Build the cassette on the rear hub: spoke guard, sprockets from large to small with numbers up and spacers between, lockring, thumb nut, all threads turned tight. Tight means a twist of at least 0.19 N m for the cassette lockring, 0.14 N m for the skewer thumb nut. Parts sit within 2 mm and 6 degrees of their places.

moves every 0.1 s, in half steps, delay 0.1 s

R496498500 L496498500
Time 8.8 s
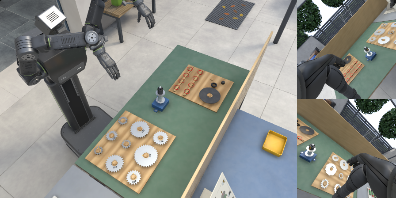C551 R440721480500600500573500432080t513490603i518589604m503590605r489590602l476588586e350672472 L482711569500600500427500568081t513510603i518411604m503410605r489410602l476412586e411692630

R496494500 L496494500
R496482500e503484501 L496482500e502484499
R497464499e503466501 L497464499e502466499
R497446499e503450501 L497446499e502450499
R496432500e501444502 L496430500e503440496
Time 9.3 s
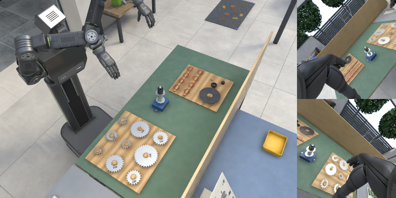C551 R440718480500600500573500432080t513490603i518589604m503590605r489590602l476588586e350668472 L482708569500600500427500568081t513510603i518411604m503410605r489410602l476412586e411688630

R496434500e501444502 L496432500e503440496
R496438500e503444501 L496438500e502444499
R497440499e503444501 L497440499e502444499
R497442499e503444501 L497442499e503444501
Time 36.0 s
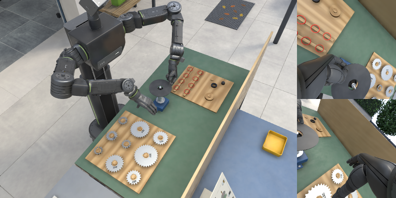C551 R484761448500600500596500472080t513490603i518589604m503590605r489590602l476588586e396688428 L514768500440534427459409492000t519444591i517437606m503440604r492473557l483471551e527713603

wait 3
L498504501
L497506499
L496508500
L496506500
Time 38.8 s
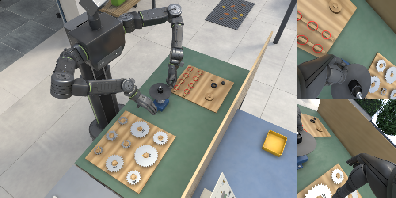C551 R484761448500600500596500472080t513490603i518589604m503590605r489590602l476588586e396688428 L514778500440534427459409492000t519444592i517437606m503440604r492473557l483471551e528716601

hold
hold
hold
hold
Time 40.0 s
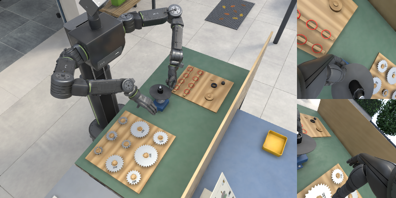C551 R484761448500600500596500472080t513490603i518589604m503590605r489590602l476588586e396688428 L514779500440534427459409492000t518438587i517429606m503430605r492473557l483471551e528716601

Li500507501
Lt503499500i500509501
Li500509500
Lt502499499i499511499
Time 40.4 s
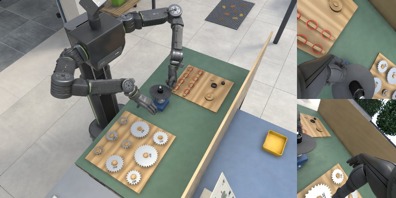C551 R484761448500600500596500472080t513490603i518589604m503590605r489590602l476588586e396688428 L514779500440534427459409492000t520439588i518432607m503430604r492473557l483471551e528716601

Li499509499
Lt500498498i499507499
L497498499
L507498501
L517498502
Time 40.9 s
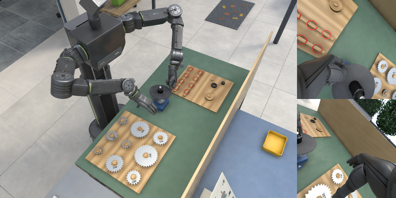C551 R484761448500600500596500472080t513490603i518589604m503590605r489590602l476588586e396688428 L515779500440534427459409492000t520439588i517433606m503430604r492473557l483471551e528716601

L525498505
L533498507
L541492510i501497500
L547486511i501496500m500500501
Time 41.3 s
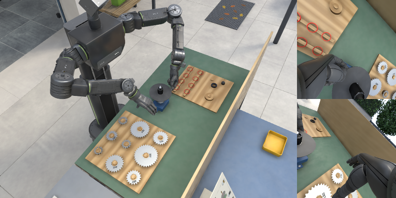C551 R484761448500600500596500472080t513490603i518589604m503590605r489590602l476588586e396688428 L520779501440534427459409492000t520439589i517435606m503430604r492473557l483471551e527717602

L555474514
L559464516502504499500e500486504
L552462517512510498500
L541462517525516496500
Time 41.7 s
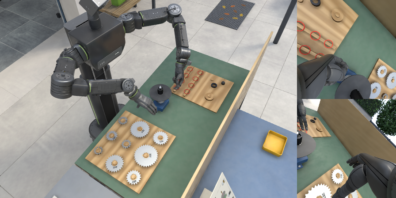C551 R484761448500600500596500472080t513490603i518589604m503590605r489590602l476588586e396688428 L528775503439534428458409492000t520438587i518432606m503430605r492473557l483471551e527715603

L529462516534522495500
L522460516537524494500
L516460517537524494500
L513462516536524495500
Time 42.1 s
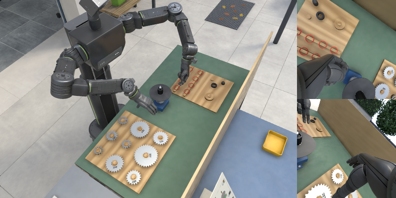C551 R484761448500600500596500472080t513490603i518589604m503590605r489590602l476588586e396688428 L533770506433547442455413482000t520438587i518431606m503430605r492473557l483471551e529711598

L509468513529520496500
L506476511523514497500e505470463
L504486507514508497500
L500492504
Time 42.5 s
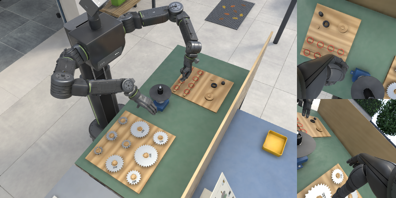C551 R484761448500600500596500472080t513490603i518589604m503590605r489590602l476588586e396688428 L534766509429556457451417473000t520438587i518431606m503430605r492473557l483471551e530706592

hold
hold
hold
Rt500505501i500499500m500493500r500496500l500496502
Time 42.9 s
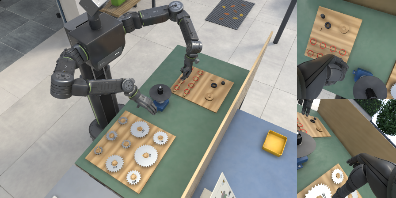C551 R484761448500600500596500472080t513490603i518589604m503590605r489590602l476588586e396688428 L535765509429557459450418472000t520438587i518431606m503430605r492473557l483471551e530706592

Rt499513502i501496501m500486501r500488502l499490505
Rt499524503i500494502m500486501r499486502l497488505
Rt499531501i500492502m500487500r497486501l497488504
Rt501533496i500495501r498486500l498487503
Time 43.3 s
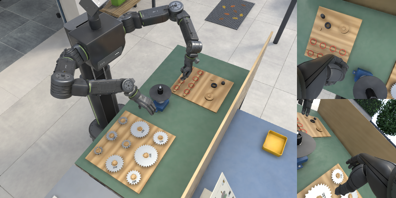C551 R484761448500600500596500472052t511513607i518583606m503574606r488575604l474575591e396688428 L535765509429557459450418472000t520438587i518431606m503430605r492473557l483471551e530706592

Rt504533491i500498500m500496499r499486499l499487502
Rt506530488i500498500r501487498l500488501
Rt506526486i500497500r501487497l502488500
Ri500496500r502488496l504489499
